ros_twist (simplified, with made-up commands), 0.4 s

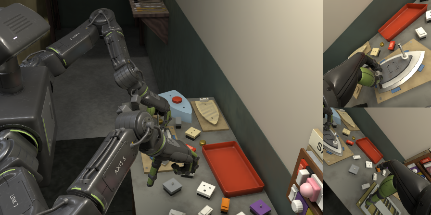R 416 -226 156, 1 -1 -100, 94 34 0, 96, tips 15 -12 123, 23 106 124, 6 106 125, -10 40 66, -21 39 60. L 437 115 56, -1 0 -100, -100 0 1, 9, tips 15 -33 125, 24 -56 126, 7 -59 125, -10 -40 58, -21 -40 53. Base. Camera 271 -856 782, 15 82 -55, 99 -16 3

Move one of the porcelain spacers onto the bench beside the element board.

right_twist: {linear: {x: 0.000, y: 0.000, z: 0.000}, angular: {x: 0.00, y: 0.00, z: 0.00}}
right_gripper: {position: 0.096}
right_thumb: {thumb_x: 0.000, thumb_y: 0.000, thumb_z: 0.000}
right_index: {index_x: 0.000, index_y: 0.000, index_z: 0.000}
right_middle: {middle_x: 0.000, middle_y: 0.000, middle_z: 0.000}
right_ring: {ring_x: 0.000, ring_y: 0.000, ring_z: 0.000}
right_little: {little_x: 0.000, little_y: 0.000, little_z: 0.000}
left_twist: {linear: {x: 0.000, y: -0.001, z: 0.010}, angular: {x: 0.00, y: 0.00, z: 0.00}}
left_gripper: {position: 0.000}
left_thumb: {thumb_x: 0.000, thumb_y: 0.000, thumb_z: 0.000}
left_index: {index_x: 0.000, index_y: 0.000, index_z: 0.000}
left_middle: {middle_x: 0.000, middle_y: 0.000, middle_z: 0.000}
left_ring: {ring_x: -0.002, ring_y: -0.004, ring_z: -0.003}
left_little: {little_x: -0.001, little_y: -0.002, little_z: -0.003}
cmd_vel: {linear: {x: 0.000, y: 0.000}, angular: {z: 0.000}}
